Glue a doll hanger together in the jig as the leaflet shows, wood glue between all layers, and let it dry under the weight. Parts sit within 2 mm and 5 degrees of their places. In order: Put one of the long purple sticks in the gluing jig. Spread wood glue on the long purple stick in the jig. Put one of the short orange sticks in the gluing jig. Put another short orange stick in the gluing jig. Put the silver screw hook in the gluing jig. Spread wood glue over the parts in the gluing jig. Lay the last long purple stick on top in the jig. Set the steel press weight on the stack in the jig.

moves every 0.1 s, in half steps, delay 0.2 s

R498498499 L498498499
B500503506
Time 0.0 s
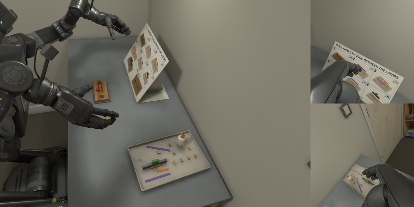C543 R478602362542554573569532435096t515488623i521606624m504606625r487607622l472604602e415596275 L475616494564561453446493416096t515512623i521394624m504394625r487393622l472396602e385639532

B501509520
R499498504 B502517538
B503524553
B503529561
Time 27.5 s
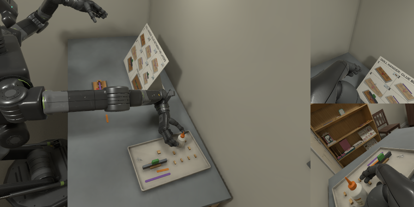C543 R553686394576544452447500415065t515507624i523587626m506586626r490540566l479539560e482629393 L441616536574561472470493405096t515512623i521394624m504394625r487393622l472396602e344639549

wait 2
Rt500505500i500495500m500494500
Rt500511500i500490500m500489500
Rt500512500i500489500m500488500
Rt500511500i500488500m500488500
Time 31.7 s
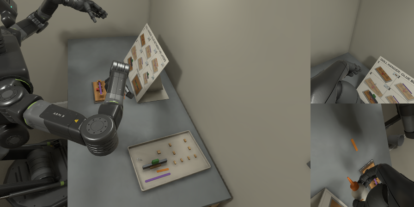C543 R478666448532563571420558484031t516522625i524567626m507568626r490543556l478542551e478619345 L441616536574561472470493405096t515512623i521394624m504394625r487393622l472396602e344639549

R404520563562500524500e498558499
R406528564562502524500
R409532561558502523500
R428536546544500519500
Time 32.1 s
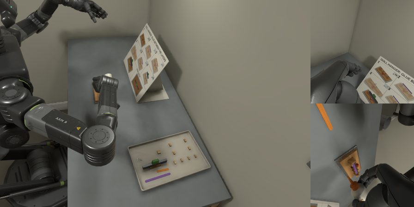C543 R459668462524534591412547506031t517522625i524567626m507568626r490543556l478542551e477629342 L441616536574561472470493405096t515512623i521394624m504394625r487393622l472396602e344639549

R450534532532500510500
R474524517517502506500
hold
R496498499502500501500
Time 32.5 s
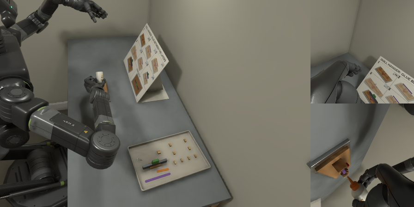C543 R447674471523510597408533518031t517522625i524567626m507568626r490543556l478542551e478642347 L441616536574561472470493405096t515512623i521394624m504394625r487393622l472396602e344639549

R498498499
Rt499511498m500495499
hold
hold
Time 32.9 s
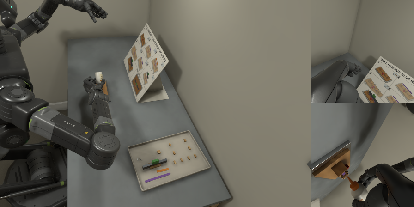C543 R446675471523509597407533519031t517522625i524567626m507568626r490543556l478542551e477645347 L441616536574561472470493405096t515512623i521394624m504394625r487393622l472396602e344639549

hold
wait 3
R497506501501500498500
R495516503501500496500
R494520504501500496500
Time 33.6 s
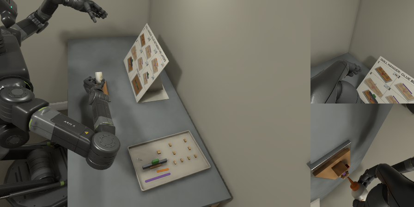C543 R446675471523509597407533519031t515522625i524567626m507568626r490543556l478542551e477645347 L441616536574561472470493405096t515512623i521394624m504394625r487393622l472396602e344639549

R497518503501500496500t501512498m499494498
R499512502
R499508502
R496504507
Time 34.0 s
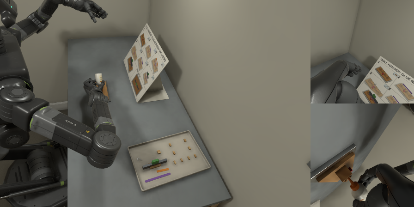C543 R446679472523508597408535519031t515522625i524567626m507568626r490543556l478542551e478646349 L441616536574561472470493405096t515512623i521394624m504394625r487393622l472396602e344639549

R493500515e512486527
R489498520e510496528
R491496522e500520521
R491498520e493534515
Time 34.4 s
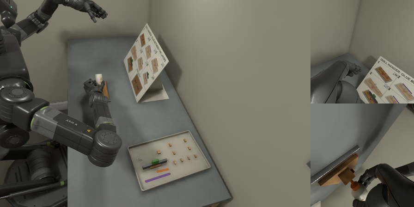C543 R445680474523507597408535519031t516522625i524567626m506568626r490543556l478542551e478646352 L441616536574561472470493405096t515512623i521394624m504394625r487393622l472396602e344639549

R494498519e493534515
R492498518
R491498520
R491498520
